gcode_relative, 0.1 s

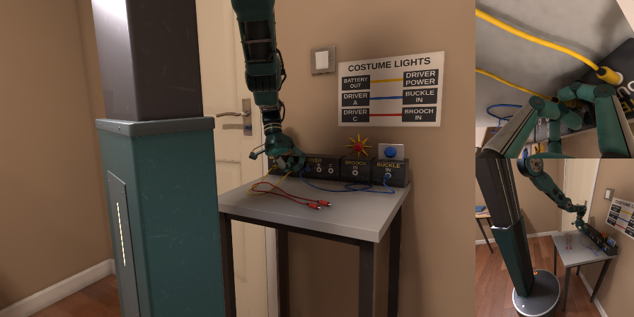R 453 318 21, 43 -13 -90, 83 44 33, 21, tips 0 30 107, 12 7 134, -12 7 134. Base. Camera -265 -487 273, 52 84 -18, 84 -54 -5

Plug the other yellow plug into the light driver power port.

G91 G1 X2.4 Y0.8 Z0.6 A0.0 B0.0 C0.0 S6.6
